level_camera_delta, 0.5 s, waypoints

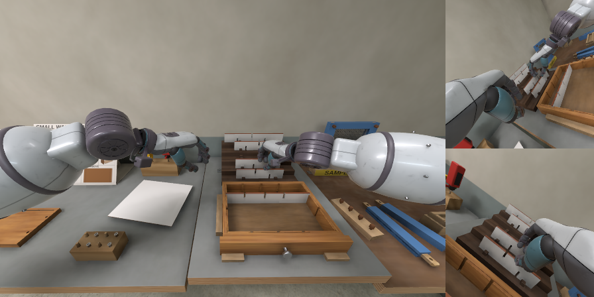R 180 346 535, -8 93 36, -19 -37 91, 20, tips 22 53 151, 30 96 155, 6 90 155. L -90 275 422, 25 93 28, -62 37 -69, 20, tips 22 -53 152, 30 -96 155, 6 -90 155. Camera 450, 0 44 90, 100 0 0

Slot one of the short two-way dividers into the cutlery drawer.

R492537499500500500500t500500501i500500500m500500500 L500500500500500500499t501500500i500500500m500500500
